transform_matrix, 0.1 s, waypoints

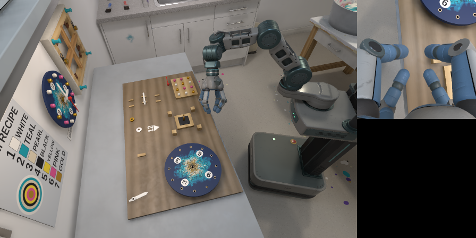R 614 234 129, -11 60 -79, 89 -30 -35, 42, tips 0 -30 157, 31 0 157, 0 30 157, -30 0 157. Base. Camera 599 878 839, 18 -61 -77, -98 -21 -6
matrix: 0.451 0.886 -0.111 0.614 0.739 -0.300 0.604 0.234 0.502 -0.354 -0.789 0.129; gripper: 0.042; thumb: 0.000 -0.030 0.157; index: 0.031 0.000 0.157; middle: 0.000 0.030 0.157; ring: -0.030 0.000 0.157
base: 0.000 0.000 0.000

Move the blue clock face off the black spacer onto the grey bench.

matrix: 0.658 0.753 -0.025 0.653 0.463 -0.378 0.801 0.321 0.594 -0.539 -0.597 0.110; thumb: 0.000 -0.030 0.158; index: 0.030 0.000 0.158; middle: 0.000 0.030 0.158; ring: -0.030 0.000 0.158
